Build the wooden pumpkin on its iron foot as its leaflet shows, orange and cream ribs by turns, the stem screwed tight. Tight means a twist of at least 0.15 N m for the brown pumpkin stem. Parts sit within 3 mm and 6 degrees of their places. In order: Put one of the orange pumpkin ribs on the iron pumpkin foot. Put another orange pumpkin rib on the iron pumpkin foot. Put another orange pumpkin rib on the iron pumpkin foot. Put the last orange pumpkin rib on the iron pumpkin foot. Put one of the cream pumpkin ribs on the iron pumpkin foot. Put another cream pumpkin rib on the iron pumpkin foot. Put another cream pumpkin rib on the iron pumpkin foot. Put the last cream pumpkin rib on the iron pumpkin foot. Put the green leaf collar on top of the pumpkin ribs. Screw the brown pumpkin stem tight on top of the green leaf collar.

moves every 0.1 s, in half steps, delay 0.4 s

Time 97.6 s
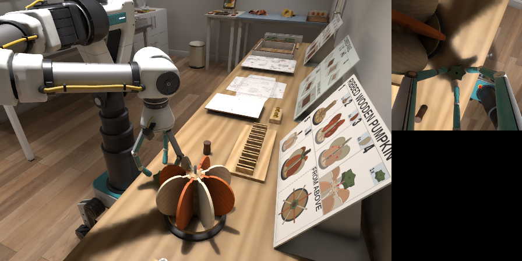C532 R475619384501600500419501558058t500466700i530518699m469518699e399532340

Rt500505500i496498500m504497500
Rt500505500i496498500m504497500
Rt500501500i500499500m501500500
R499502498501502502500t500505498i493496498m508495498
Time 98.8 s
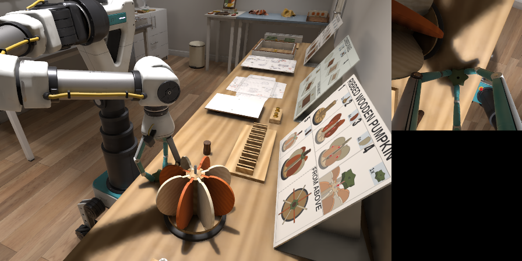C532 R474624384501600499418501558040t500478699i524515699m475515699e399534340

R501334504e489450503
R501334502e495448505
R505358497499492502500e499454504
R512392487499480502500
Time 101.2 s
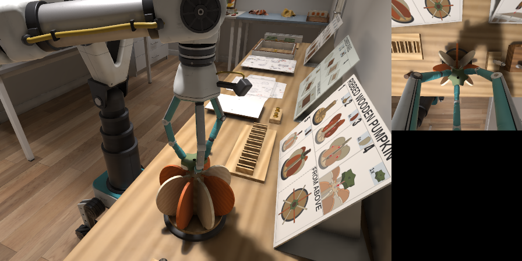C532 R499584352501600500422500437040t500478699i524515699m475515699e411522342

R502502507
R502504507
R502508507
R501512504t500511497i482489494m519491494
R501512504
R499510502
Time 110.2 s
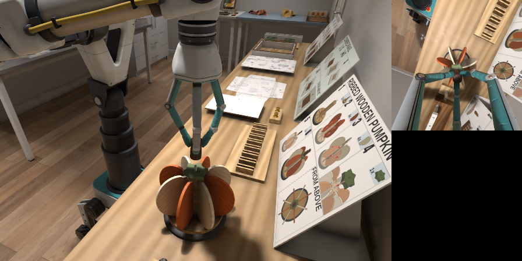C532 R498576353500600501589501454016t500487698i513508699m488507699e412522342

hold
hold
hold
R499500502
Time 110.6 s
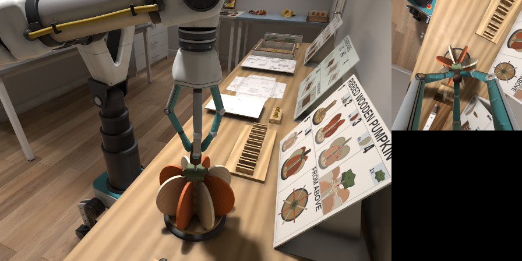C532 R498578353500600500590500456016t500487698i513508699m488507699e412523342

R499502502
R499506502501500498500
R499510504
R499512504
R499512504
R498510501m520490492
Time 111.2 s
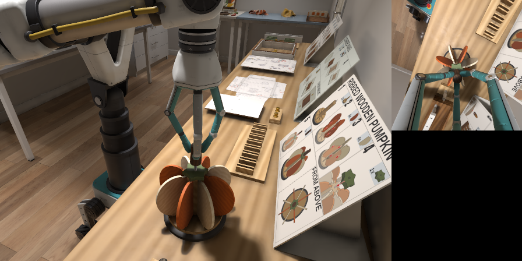C532 R498579353500600500590500456016t500487698i513508699m488507699e412523342

R498506501
hold
R499500504
hold
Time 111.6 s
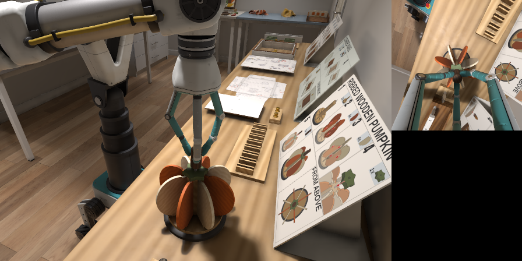C532 R498581353501600500590500456016t500487698i513508699m488507699e411524341

hold
hold
hold
R499500504
R499502504
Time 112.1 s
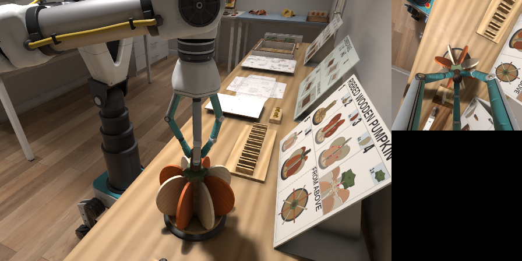C532 R498582353501600500590500456016t500487698i513508699m488507699e411525341

R499504504499500502500
hold
R501502504499504502500
R501500504500528500500t500514496i479487491m521491492
R501500504500558500500e498496499
R501500504498596499500
R501500504498624499500
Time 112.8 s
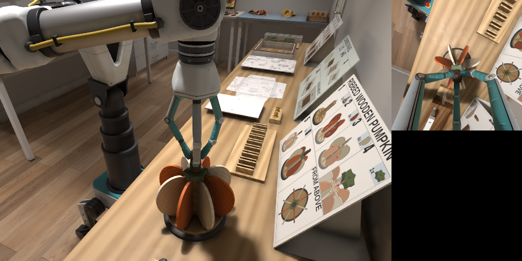C532 R498583352500600500590500456016t500487698i513508699m488507699e411525341

R501498504498640499500t500512496i480489492m519491493
R501500504501648498500
R501500504501650498500t500511496i482490492m517492493e498498499
R499500504498650499500
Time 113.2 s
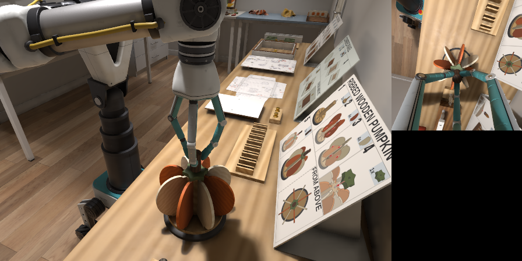C532 R498583352500600500576500435016t500487699i513507699m488508699e411524341

R499498504498648499500t500511497m517492494
R499498504498648499500t500512496i480489492m518490493
R499498504498650499500t500514496i477488491m520489492e496494501
R499498504500650500500
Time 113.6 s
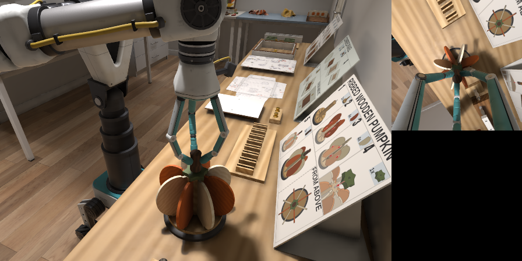C532 R498583353500600500517500401016t500487699i513507699m488508699e411524341

R499498504500650500500i478489491m519490493
R499500502498648499500t500513496i479490491m517490493
R499500502498648499500t500512496i480492492m515491494
R499498502498650499500t500511497i481493493m514492495e500496500
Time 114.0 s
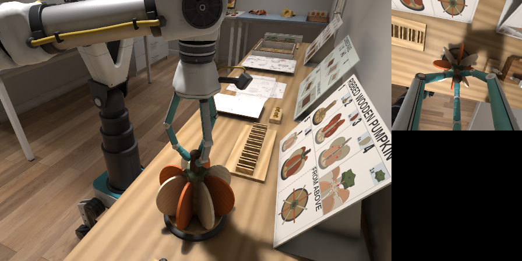C532 R498583353500600499430499428016t500486699i513507698m489508699e411524341

R497498503498650499500t500510497i482493493m513492495
R497498503498650499500
R497498503498648499500t500509497i483494494m512493495
R497498503500650500500i484494494
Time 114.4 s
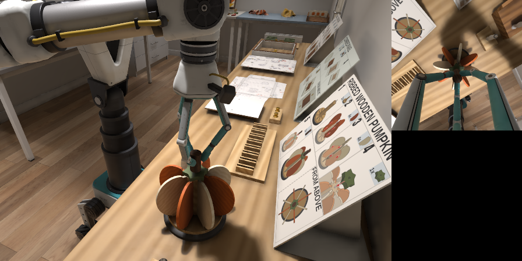C532 R498583353499600499400499503016t500486699i514507699m489507699e412523342

R497498503500650500500e498498499
R497498503500650500500t501511497i483494494m514494495
R499498504498648499500t501512496i482493493m515493494
R498498506498648499500t501513496m516492494
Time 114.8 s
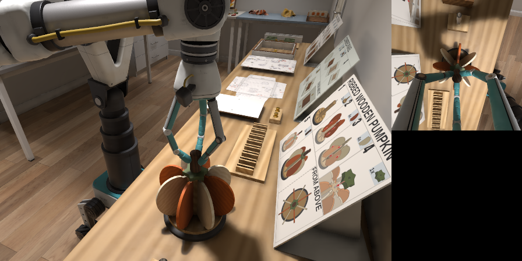C532 R498583353499600499436500576016t500486699i513507698m488507699e412522342

R498498506498648499500t501512496e494494500
R498498506500646500500i482492493
R498498506501632498500
R498498506501608498500
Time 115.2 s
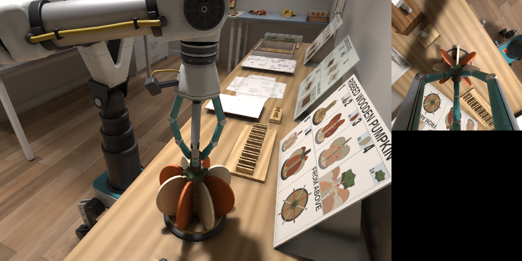C532 R498583353499600500503500600016t500485699i513507698m488507699e412522342

R498498506500570500500
R498498506500536500500
Rt501512496i483491493m518492493
hold
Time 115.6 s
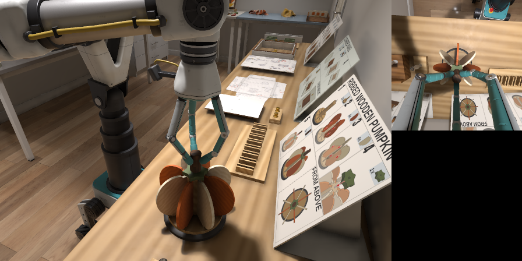C532 R498583352499600500575501566016t500486699i512507698m487506699e411521342

R499498504500500500500t500513496i482490493m519492493
hold
Rt500507498i491495497m510496497
R500498506500498500500t500499500i499500500m500499500
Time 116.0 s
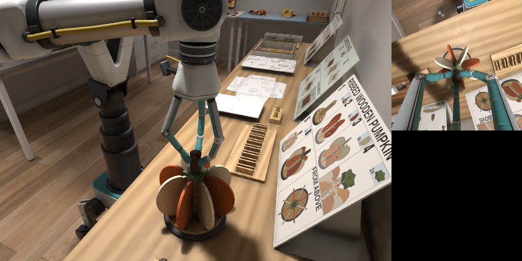C532 R498583352499600500595501531016t500486699i512508698m487506699e411521342

R500498506500482500500i501500500m499500500
R500498506500454500500t500498500i501501500m499501500
R499498504500418500500t500498500i502501500m499501500
R499498504500384500500t500498500i503502500m499502500e498500499
R499496502500360500500t500494500i505502500m495503500
R499496502500350500500m496503500
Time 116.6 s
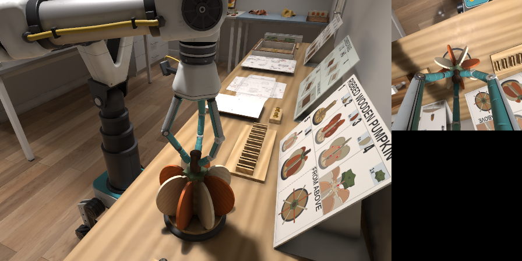C532 R498583353499600500594501534020t500484699i513508699m485507699e411521342

R499496502500346500500i503501501
R499498504500344500500i502501501m499501500
R499498504500344500500
R499498504500344500500e496504499
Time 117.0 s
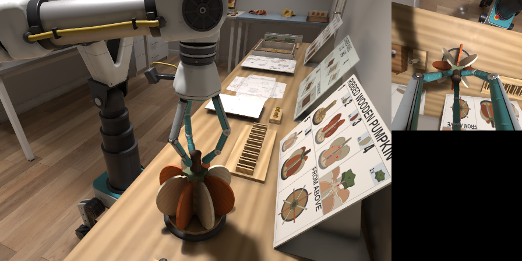C532 R498583353499600500564500577026t500481699i516510699m483509699e411521342

R499496502498344499500
R499496502498344499500
R499496502500344500500
R499498502500344500500
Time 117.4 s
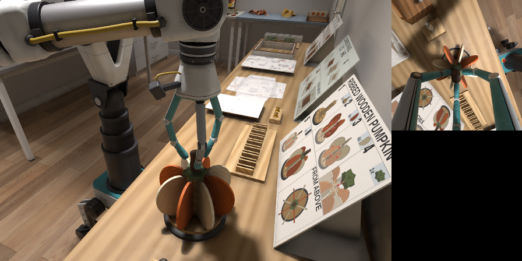C532 R498583353499600500472500596033t500477699i520511700m480511700e411522342

R499498502500344500500e494506498
R497498503500344500500
R497496503500346500500
R499496504500346500500
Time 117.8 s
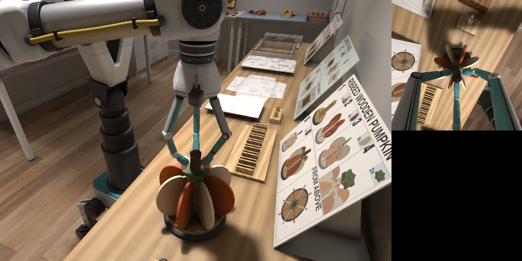C532 R498583353500600499409500540033t500477699i520511700m480511700e411523342

R499498502500344500500e496504499
R499496502500344500500
R499496502500344500500
R499496504500344500500
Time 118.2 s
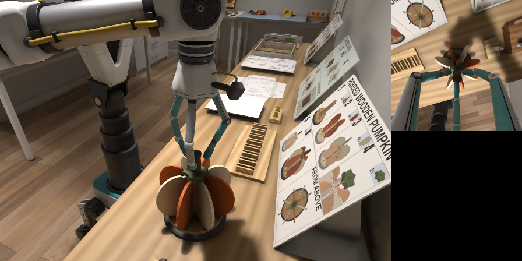C532 R498583353500600500406500466033t500477699i520511700m480511700e411523341

R499498504500344500500
R499498504500344500500e498502499
R499498502500344500500
R499496502500344500500
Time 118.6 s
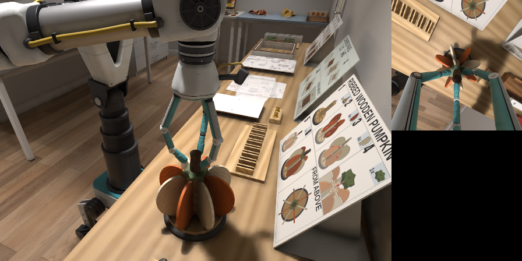C532 R498583353500600500476500403033t500477699i520511700m480511700e411524341

R499498504500354500500t500504500i496497500m505498500
R499498504500372500500
R501498504500408500500t500504500i496497500m504498500
Rt500504500i496498500m504497500
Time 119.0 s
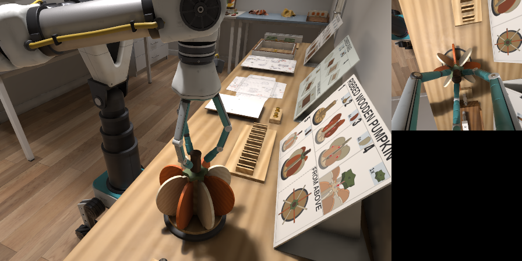C532 R498583353500600501559500419033t500477699i520511700m480511700e411524341

R499496502500496500500t500504500
R499496502500540500500t500502500i496498499m504497499
R499498502500580500500t500509497i487493495m513492495e494492500
R499498504500616500500t500512495i484491493m517490492
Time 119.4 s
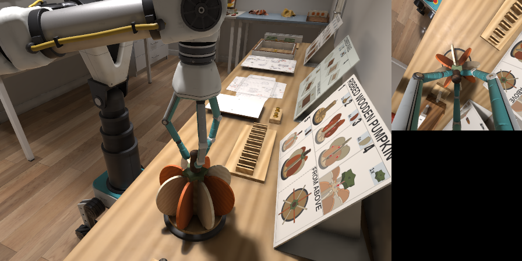C532 R498583353500600501597500474023t500482699i515508700m484509700e411525341

R497498503499638502500t500510496i486493494m515490493
R497496503500650500500i486494495m513490494
R499496504500654500500t500512496i482492493m517486492
R499496504500656500500t500516494i476489489m522483489
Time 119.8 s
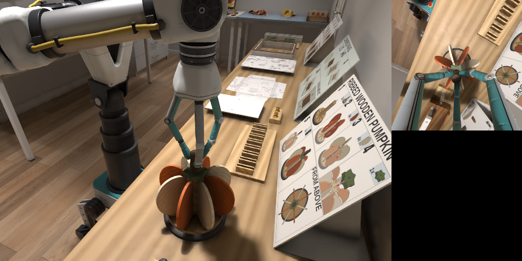C532 R499583353500600501588501453017t500485699i512506699m487508699e412525341

R499496504500656500500t500519493i473487488m525481488e498498499
R498496506500656500500i472487487m526480487
R498496506500656500500t500520492i471487486m526480486
R498496506500656500500i471487487
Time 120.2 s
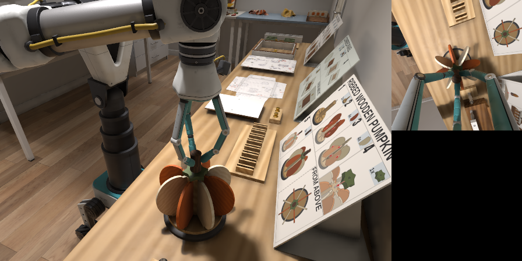C532 R498583353500600501525501403016t500486698i512506699m488509699e411524341

R498496506500656500500t500519493e496492501
R498496506500656500500m526479486
R498496506500656500500i470487486
R500496506500656500500
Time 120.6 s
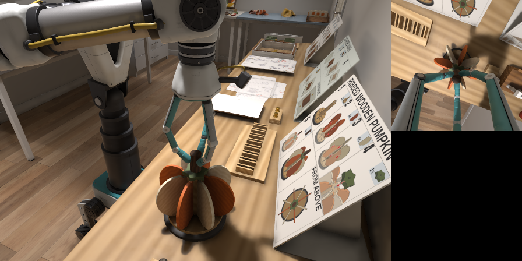C532 R498583352501600500451501413015t500486698i512506698m488509699e411524341

R500496506500656500500
R500496506500656500500
R500496506500656500500e500496500
R500496506500656500500i470488486m525478486
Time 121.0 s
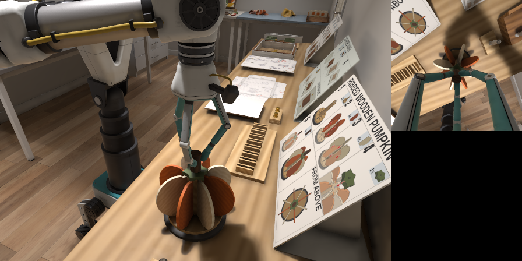C532 R498583352500600500400500492015t500486698i512505698m488508699e411523341

R501496504500656500500
R501496504498656499500
R501496504498656499500t500521492i470488486m526478485e502496501
R503496505500656500500
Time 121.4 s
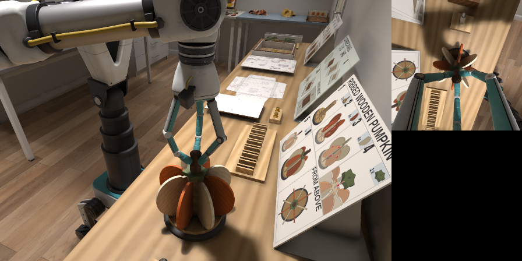C532 R498583352500600500430500571015t500486698i512505698m488508699e411523341

R501496504500656500500
R501496502500656500500e500498500
R501496502500644500500
R501496502500626500500i470488486m528478485
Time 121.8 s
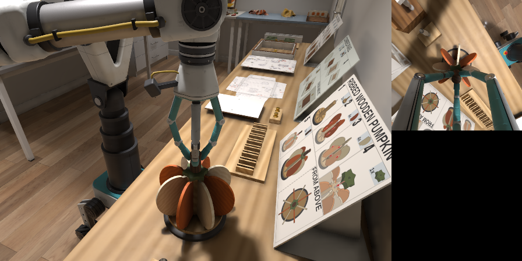C532 R498583353499600499510501600015t500486698i511506698m487507699e411522342

R501496502500594500500
R499496502500556500500
hold
hold
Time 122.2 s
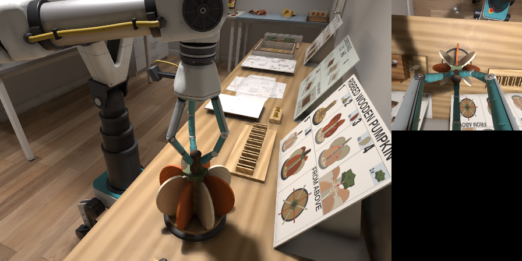C532 R498583353499600500581501559015t500486698i511506698m487507699e411521342

Rt500518494i474490489m524481488
Rt500513496i480493492m519484491
Rt500510497i485495495m515488494
Rt500504499i495498498m505496498
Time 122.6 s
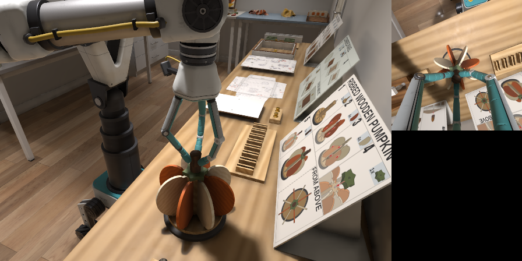C532 R498583353499600501595501530015t500486698i511506698m487507699e411521342

R499498502498494499500t500500499i501500500m500501500
R499498502498468499500t500499500i501501500m499500500e500498500
R499498502500438500500t500499500i501501500m499500500
R499498504500400500500t500498500i501501500m498501500
R499498504500372500500t500495500i505503500m496503500
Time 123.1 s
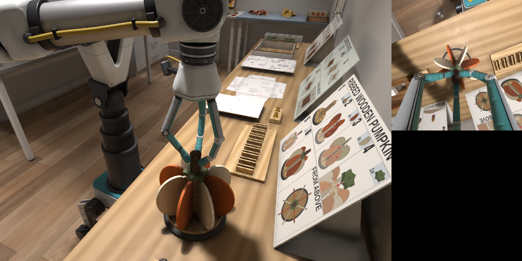C532 R498583353499600501595500530017t500485698i512507698m486507699e411521342

R499496504500354500500t500494501i506503500m496503500e498502499
R499496504500346500500t500496501m497502500
R499496504500344500500m498501500
R499498504500344500500m499501500
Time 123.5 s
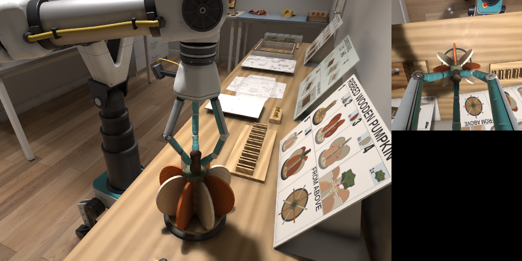C532 R498583353499600500579500562022t500482698i514508699m484508699e411521342

R499498504498344499500
R499498502498344499500e496502499
R499496502498344499500
R499496502500344500500
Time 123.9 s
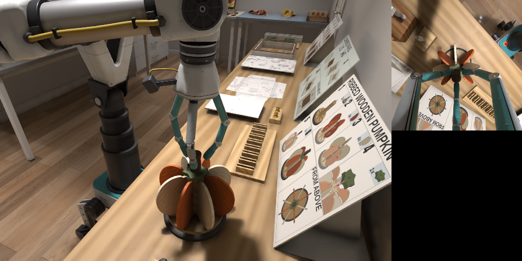C532 R498583353500600500505500600033t500477699i519511699m480511699e411521342

R499496504500344500500
R497496503500344500500
R497496503500344500500
R499496504500344500500e496504499
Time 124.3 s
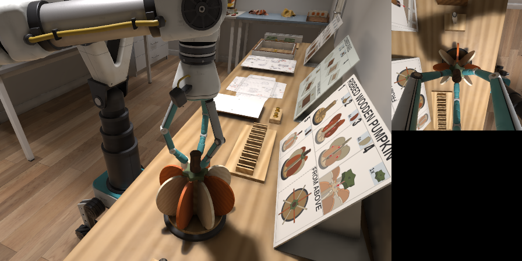C532 R498583353500600499435500576033t500477699i520511699m480512699e411522342

R499498502500344500500
R499496502500344500500
R499498502500344500500
R499498502500344500500
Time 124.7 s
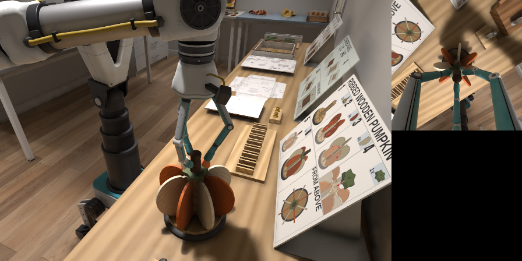C532 R498583353500600500401500487033t500477699i520511699m480512699e411523341

R499496504500344500500e498504499
R499496504500344500500
R499496504500344500500
R499498504500344500500
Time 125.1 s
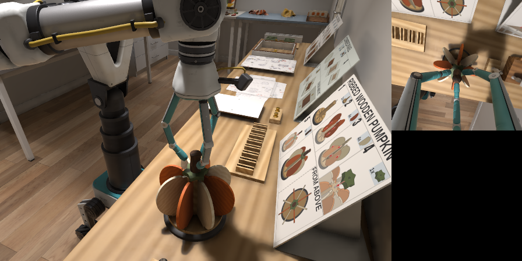C532 R498583353500600500446500416033t500477699i520511699m480512699e411524341

R499498502500344500500e498502499
R499498502500348500500t500502500i499499500m502499500
R499496502500364500500t500504500i497498500m504498500
R499496504500388500500m504498500
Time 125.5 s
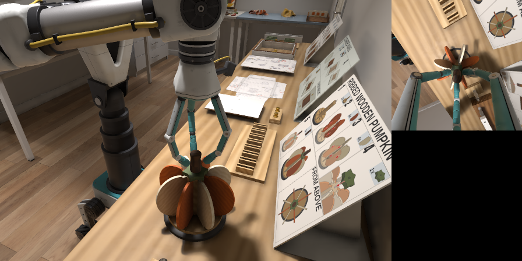C532 R498583353500600500519500402033t500477699i520511699m480512699e411524341

R499498504500428500500t500504500i497498500m504498500
R499498504500470500500t500504500i497499500m504498500
R499498504500518500500t500504500i497499500m503498500
R499496502500560500500i497499501m500499500
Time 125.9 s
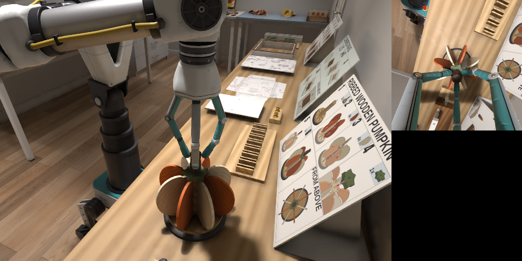C532 R498583353500600501586501449029t500479699i518510699m482511699e411525341

R499496502500600500500t500507498i492495497m510494496
R499498504500628500500t500512496i486492494m517490493e498498499
R499498504500646500500t500511496m516491494
R499496504500652500500t500511496i486493495m515490494
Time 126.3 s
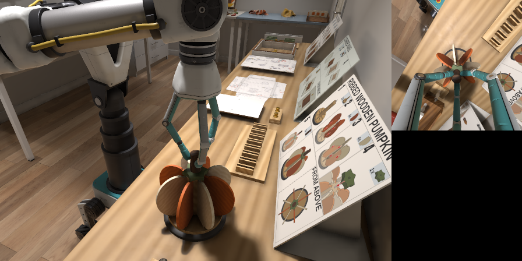C532 R498583353500600501596501471020t500484699i514508699m485509700e412525341

R499496504500656500500t500512496i484492494m517488493e494494500
R499496504500656500500t500514495i482491493m519486492
R499496504500656500500t500516494i479490491m521485490
R499496504498656499500t500517493i477489490m522484489
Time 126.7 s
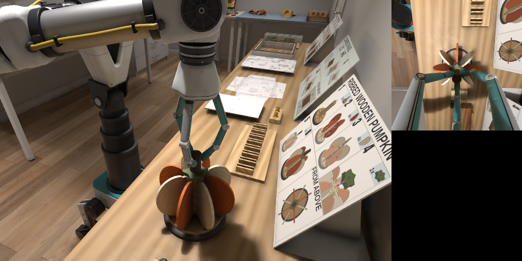C532 R498583353500600501555501416016t500486698i513507698m488509699e411525341

R499496504500656500500t500516494m521484490
R499496504500656500500m522484490e498498499
R499496504500656500500t500517494i476489490m523483489
R499496504500656500500
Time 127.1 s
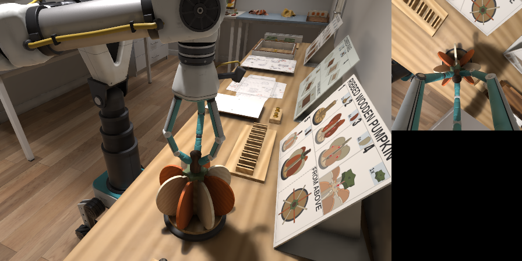C532 R498583353500600501471501404015t500487698i513507698m488509699e411524341

R499496504500656500500e500496500
R499496504500656500500
R498496506500656500500
R498496506500656500500m521483490
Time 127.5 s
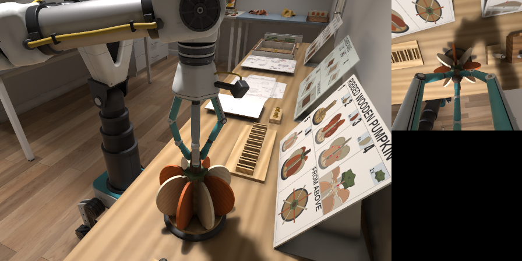C532 R498583353501600500413501451015t500487698i513507698m488508699e411524341

R498496506500656500500e502496501
R501496504500656500500
R501496504500656500500i477491490
R501496504500656500500e504494501
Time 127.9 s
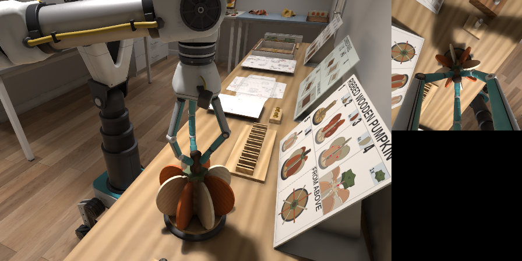C532 R498583352500600500411500545015t500487698i513507698m489508699e411523341

R501496504500656500500
R501496504500656500500
R501496504500656500500
R501496504500652500500e502496501
